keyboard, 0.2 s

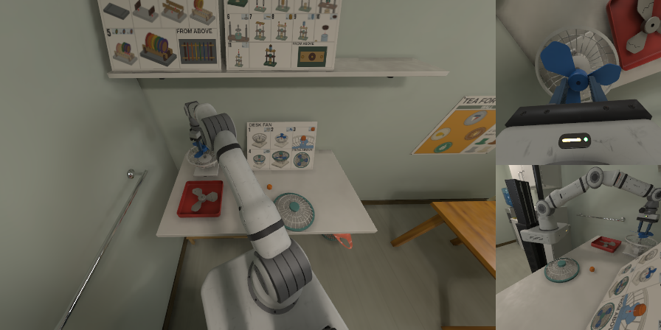R -260 606 741, 1 100 -1, -32 0 -95, 40. Base. Head -24 46. Camera 789, 0 72 70, 100 0 0

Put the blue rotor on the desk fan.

> a4 f5 w4 x10
